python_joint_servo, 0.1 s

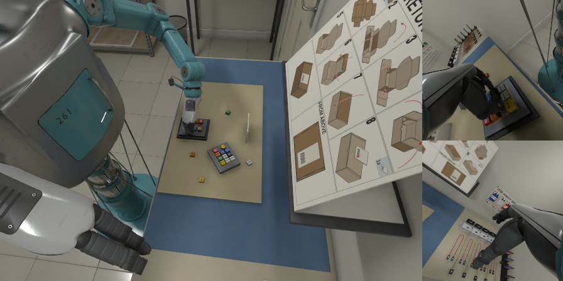R joints 126 54 -80 97 -92 97 -137, 472 -287 529, 0 0 -100, 100 0 0, 96, tips 15 -12 123, 21 106 124, 4 106 125. L joints 21 58 -45 112 77 -51 -42, 342 215 37, 0 0 -100, -27 96 0, 5, tips 17 -32 107, 18 -60 109, 6 -44 67. Torso joints 404. Base. Camera 628 -307 818, -20 52 -83, 95 32 -3
right.servo_j([2.195, 0.944, -1.392, 1.693, -1.605, 1.688, -2.399])
right.gripper.move(0.096)
right.move_thumb(0.015, -0.012, 0.123)
right.move_index(0.021, 0.106, 0.124)
right.move_middle(0.004, 0.106, 0.125)
left.servo_j([0.360, 1.021, -0.789, 1.958, 1.342, -0.893, -0.740])
left.gripper.move(0.005)
left.move_thumb(0.017, -0.032, 0.107)
left.move_index(0.018, -0.060, 0.109)
left.move_middle(0.006, -0.044, 0.067)
torso.move(0.404)
base.move(0.000, 0.000, 0.000)

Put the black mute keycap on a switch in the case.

left.servo_j([0.355, 1.019, -0.792, 1.955, 1.338, -0.888, -0.744])
left.gripper.move(0.000)
left.move_thumb(0.018, -0.035, 0.105)
left.move_index(0.019, -0.056, 0.107)
